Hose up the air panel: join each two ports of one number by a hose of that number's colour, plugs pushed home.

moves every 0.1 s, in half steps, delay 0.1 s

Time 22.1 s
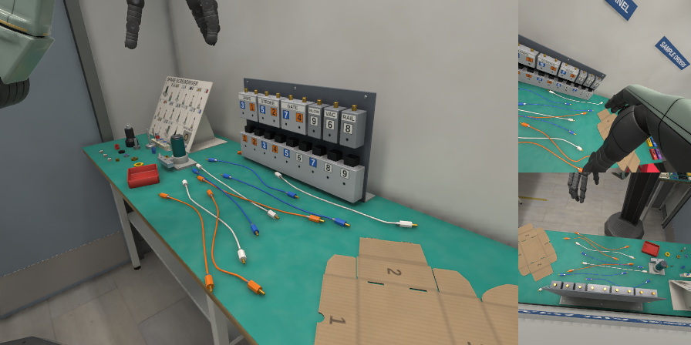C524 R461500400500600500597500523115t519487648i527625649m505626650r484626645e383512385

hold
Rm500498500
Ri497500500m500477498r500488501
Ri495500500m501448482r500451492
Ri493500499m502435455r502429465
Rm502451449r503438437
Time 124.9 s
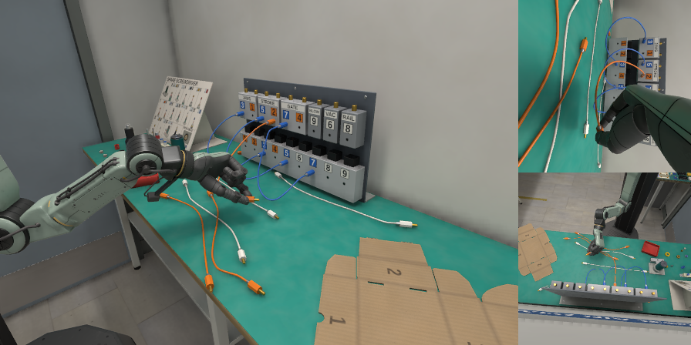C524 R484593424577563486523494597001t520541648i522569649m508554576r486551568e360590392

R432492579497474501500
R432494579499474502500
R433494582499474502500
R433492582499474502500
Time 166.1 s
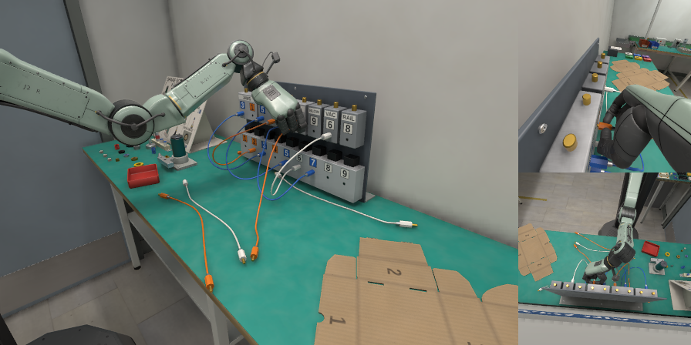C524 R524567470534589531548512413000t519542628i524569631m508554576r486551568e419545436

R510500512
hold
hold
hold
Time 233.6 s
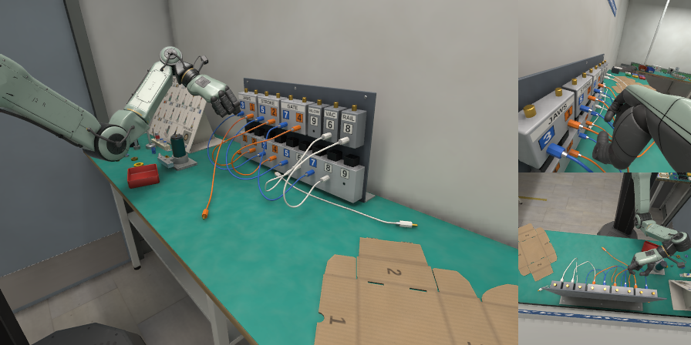C524 R472561501545588516562482423010t522535628i523577631m508553589r486549580e388565451

hold
hold
hold
hold
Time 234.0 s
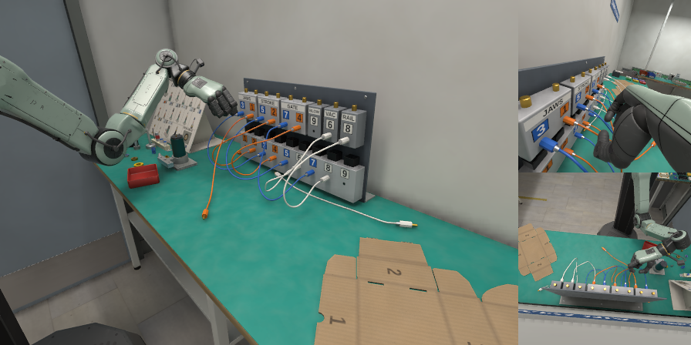C524 R472561500544588515562482424009t522536629i523577631m508553589r486549580e388565451

Rt501499501i500501502
Rt501491510i498511512
Rt501476519i496529519
Rt501460518i496541515
Rt498463510i498534505
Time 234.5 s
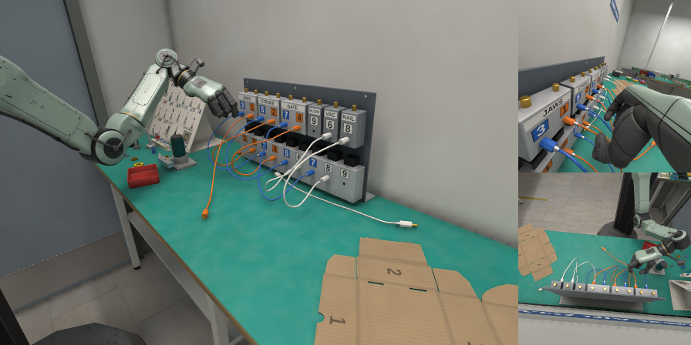C524 R472561500544588515562482424025t523527639i521589644m508553589r486549580e388565451

Rt497473501i500516499
Rt497488498i501506498
hold
hold
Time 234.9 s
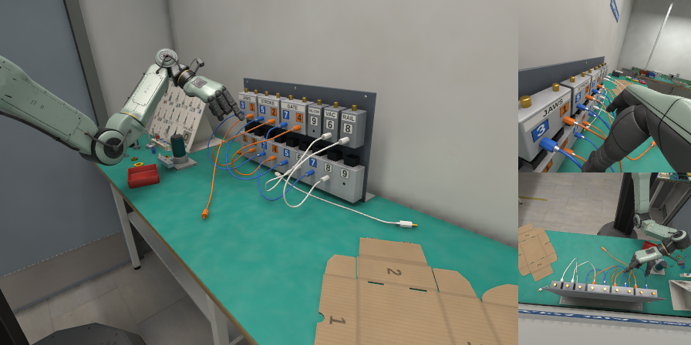C524 R472561500544588515562482424079t520488648i519619650m508553589r486549580e388565451

R477500483489490496500t500504501i500499500
R453502465478482492500t500508501i500495500
R441502457472478490500t500510501i500492500
R443502457472480494500t499511500i499495498
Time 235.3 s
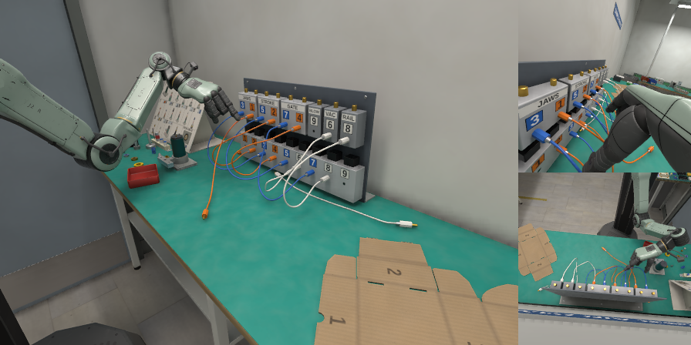C524 R466561495547588509568471432070t520493649i520613652m508553589r486549580e381572444

R447504459471484504500t499511500
R451504458469488514500t500511500i500497499
R457506454470490519500t500511500i500494500
R466512449470492519500t500511500i500491500
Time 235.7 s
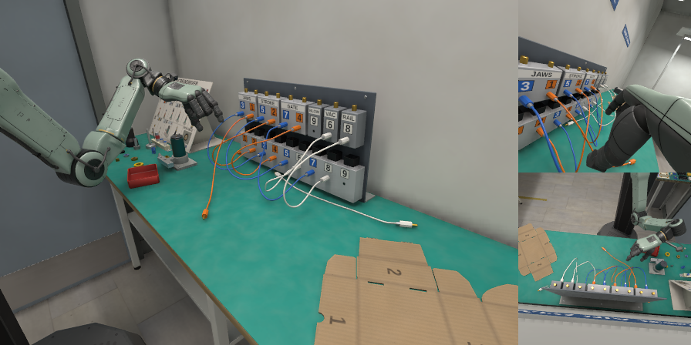C524 R454562485542590495577461449055t520506649i519608650m508553589r486549580e375577439

R480522445470492519500t500510500i500489500
R493530444469492520500t500510500i500489500
R503534446469490520500t500509500i500489500
R510536446470490519500t500509500i500489500
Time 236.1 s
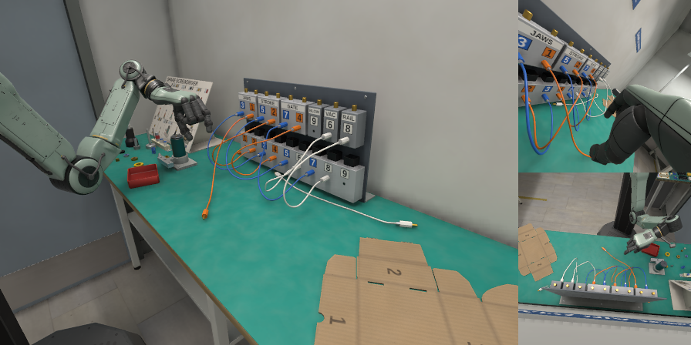C524 R450566474532592479584462461038t520517649i519597650m508553589r486549580e375579434

R513538447470492519500t500509500i501489500
R517540449470492519500t500509500i501489500
R519542449470490519500t500502499i500496499
R519540449470490519500t501513497i502486497m500500498r500500498
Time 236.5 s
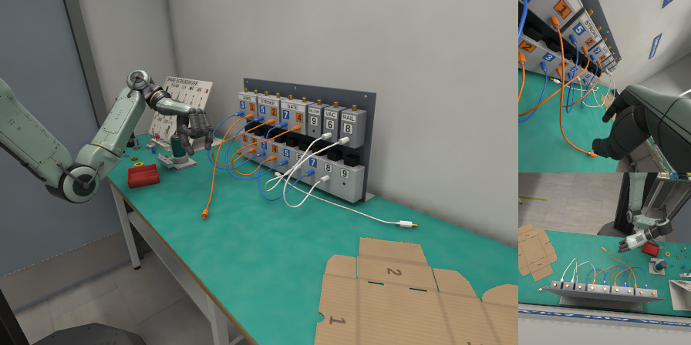C524 R452575461520589459592468476021t519528649i520584650m508553589r486549580e375582428

R517540449470490517500t500501500i500498500m500500501r500499500
R516542451470490517500t500502501i500499501m500500501r500500501
R516546452470490519500t500501500i500500501m500500501r500500501
R513550454472492517500t501516496i502485496m500500497r500501497
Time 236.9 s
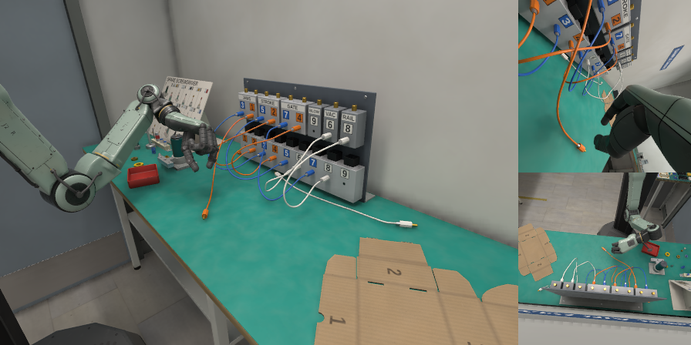C524 R456583449512580441597477490013t520533648i521578650m508552589r486548579e375584422

R511552459473492515500t500503500i500498500m500500499r500500499
R506550468475492514500t500496501i499505501m500500501r500500501
R502544477483494511500
R501536485492496505500
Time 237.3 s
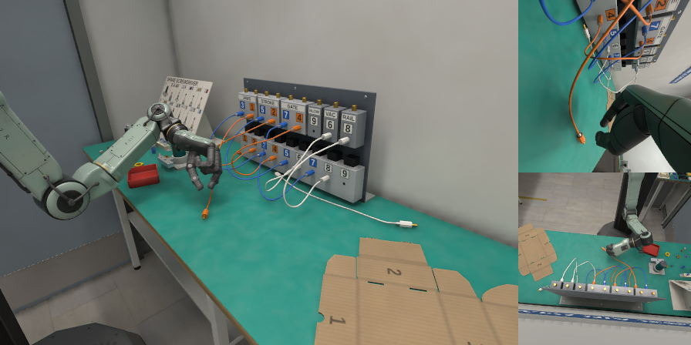C524 R458595439506565425600490500009t520536648i521576650m508552589r486548579e373586416

R500520494
hold
hold
hold
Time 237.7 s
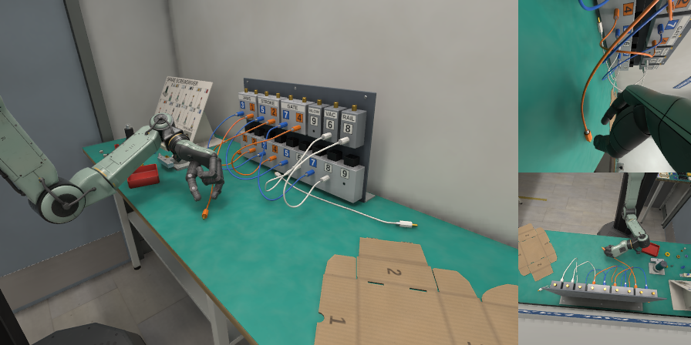C524 R458599437507564423600492502013t520533648i521579650m508553590r486549580e372587414

R500510489t500502500i500499500
R499522478500502500500t499505500i500496500
R499530474
R498534476i500495500
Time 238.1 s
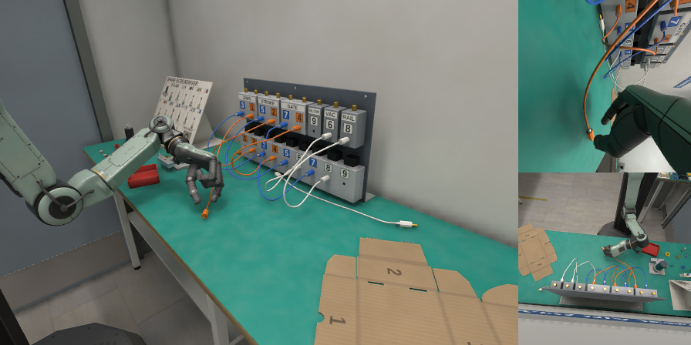C524 R458601435506564423600492501011t520535648i521578650m508553590r486549580e371587413

R500530483t501500500i500499500
R500520494t501505499i501495499m500500498r500500498
Rt500502500i500499500m500500499r500500499
R500504500i501497499
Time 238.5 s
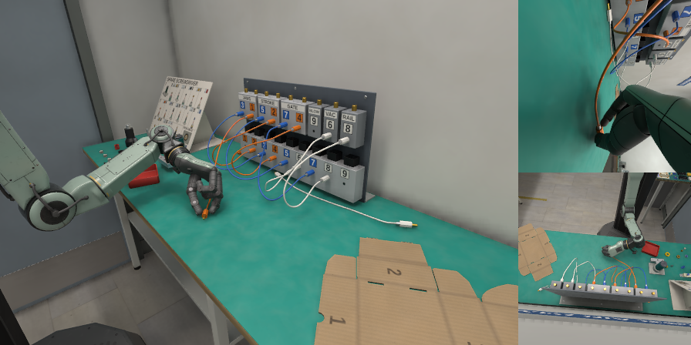C524 R458608432506564423600491501005t518539648i521573650m508553589r486549579e369588409

Rt502506498i501493498m500500497r500500498
Rt503512496i502488496m500500496r500500496
R501498498t503513496i502488496
R500482500m500500496r500500497
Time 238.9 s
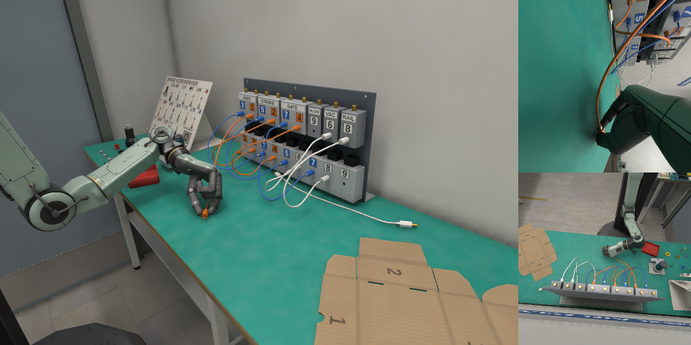C524 R458608432506564423600492501001t518541647i522569649m508553586r486549576e369588409

R497464501500496500500t502509498i501492498m500500496r500500497
R491448512500484500500t501504499i500496499r500500497
R483440522500472500500t501503500i500497500m500500496r500501497
R476448536497466501500i500497499r500501497
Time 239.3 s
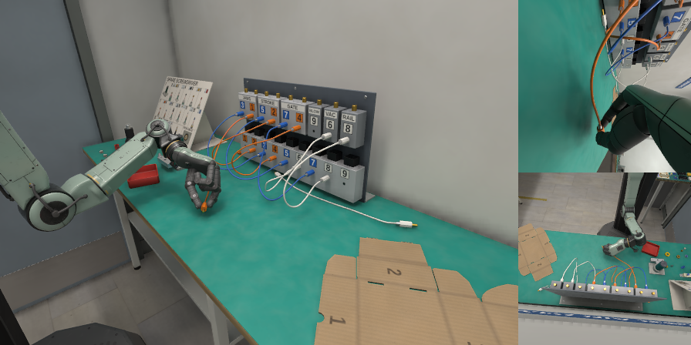C524 R457601433510564424599492506001t519541648i522570649m508553582r486549573e368588409

R469462548497466501500t501505499i501495499m500500496r500501497
R466478556497464501500t501507498i501494498m500501497r500501497
R464488557497464501500t501508497i501493497r500501498
R464492557499464502500t501509497i501491497m500501498r500502498
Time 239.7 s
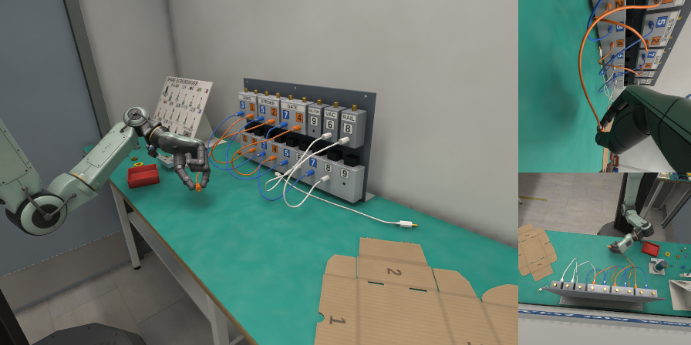C524 R451591445532563429593493536002t519541648i522570650m508553577r486550569e362589405

R463496559499464502500t501510497i501490497
R463496559500464500500t501511497i502490497
R463498559499464502500t501512497i502489497
R466496558499464502500
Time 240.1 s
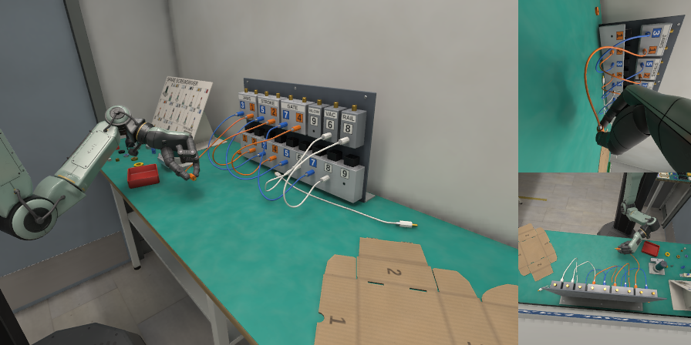C524 R444590456548562439582493557002t519541648i522569649m508554576r486552567e359590402

R466496558499464502500
R464498557499464502500i502488496
R466498558499464502500
R466496558499462502500
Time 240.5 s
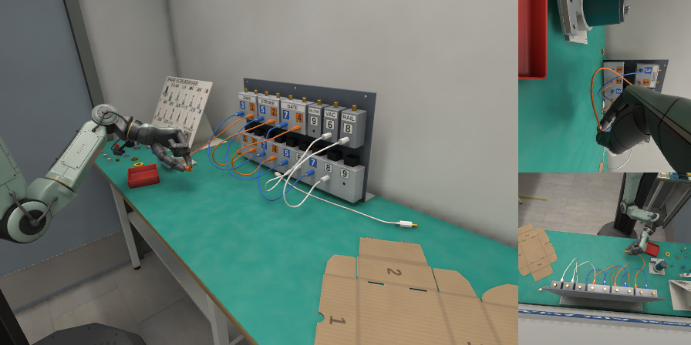C524 R436589471564562455560495580001t518542648i522569650m508554576r486552567e356590399

R468496556499462502500
R474496559499464502500
R481498561499464502500
R495500564499462502500
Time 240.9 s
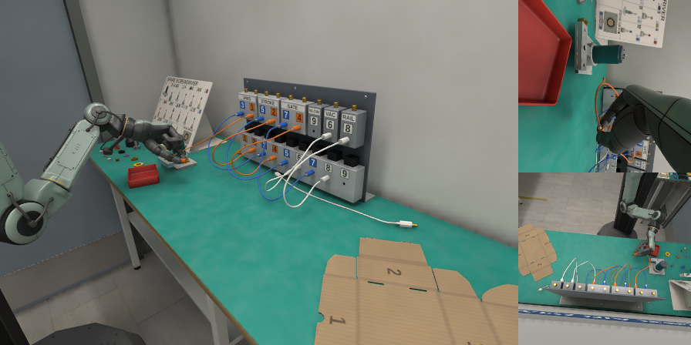C524 R430588485574562474536497593001t518542648i523569650m508554576r486552567e356590399

R509500563501462503500
R523500558501464503500
R535502554499464502500
R546504547499462502500
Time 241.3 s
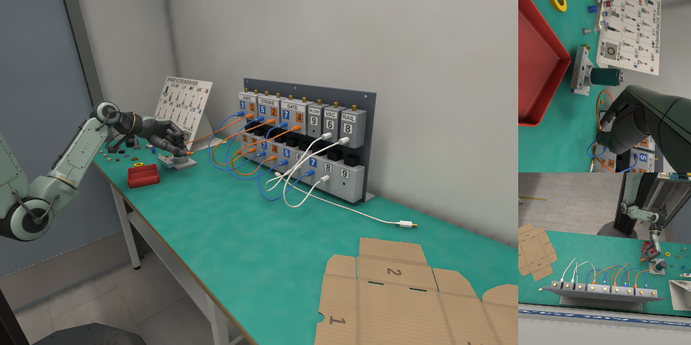C524 R431588498578563492512498599001t518542648i523569650m508554576r486552567e358590402

R555504542499462502500
R561506538499462502500
R562506534499462502500
R563508530501464503500
